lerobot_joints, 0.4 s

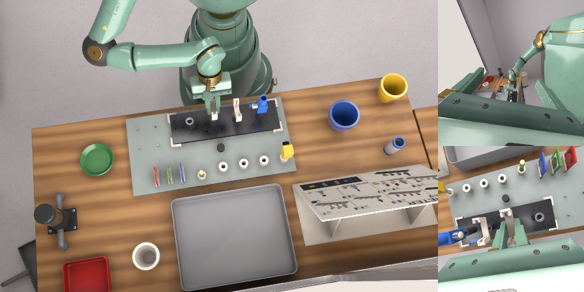R joints 21 52 -46 129 63 -114 -63, 373 -276 143, 36 -16 -92, -40 -92 0, 15. L joints 51 41 -25 109 -69 86 -97, 381 103 523, -26 -96 -7, -87 26 -42, 110. Torso joints 413. Base. Camera 794 -536 1367, -25 17 -96, 54 84 1
{"right_j1.pos": 21.2, "right_j2.pos": 52.2, "right_j3.pos": -45.6, "right_j4.pos": 129.4, "right_j5.pos": 62.6, "right_j6.pos": -113.6, "right_j7.pos": -63.1, "right_grip.pos": 14, "left_j1.pos": 51.3, "left_j2.pos": 41.3, "left_j3.pos": -25.2, "left_j4.pos": 109.4, "left_j5.pos": -69.1, "left_j6.pos": 85.6, "left_j7.pos": -97.4, "left_grip.pos": 100, "t1.pos": 413.0, "forward.pos": 0.0, "left.pos": 0.0, "turn_left.pos": 0.0}

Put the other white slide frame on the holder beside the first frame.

{"right_j1.pos": 18.8, "right_j2.pos": 51.0, "right_j3.pos": -45.3, "right_j4.pos": 126.8, "right_j5.pos": 58.3, "right_j6.pos": -109.6, "right_j7.pos": -65.6, "right_grip.pos": 0, "left_j1.pos": 51.3, "left_j2.pos": 41.3, "left_j3.pos": -25.2, "left_j4.pos": 109.3, "left_j5.pos": -69.1, "left_j6.pos": 85.6, "left_j7.pos": -97.4, "left_grip.pos": 100, "t1.pos": 413.3, "forward.pos": 0.2, "left.pos": 0.0, "turn_left.pos": 0.0}
